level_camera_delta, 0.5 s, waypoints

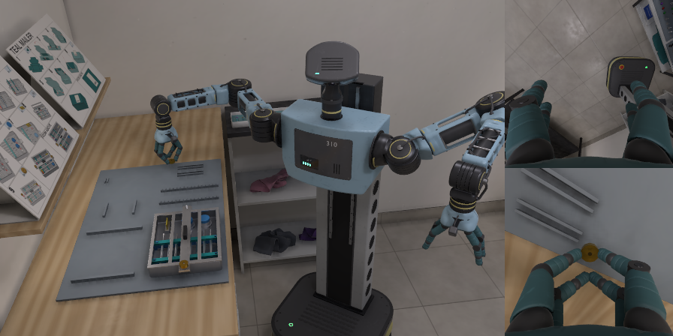R -385 930 1666, 0 100 0, -83 0 -55, 18, tips 19 -16 131, 19 19 131, -19 6 127, -19 -6 127. L 469 869 986, 0 100 0, -85 0 53, 112, tips 19 66 131, 19 -66 131, -19 -66 131, -19 66 131. Base. Camera 980, -3 51 86, 100 6 0

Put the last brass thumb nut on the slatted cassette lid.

R530480413500397500485t500516494i500475489m500489494r500511494 L500500500500500500500
